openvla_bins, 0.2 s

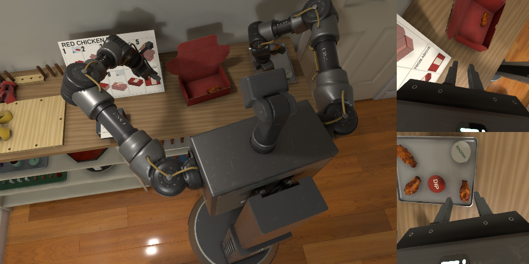R 323 -287 1409, 32 32 89, 38 82 -42, 50. L -185 -245 1294, 46 25 85, 48 74 -48, 24. Base. Camera 1226, -3 -44 -90

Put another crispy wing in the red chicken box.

129 132 138 129 137 147 117 128 128 128 128 128 128 56 128 128 128
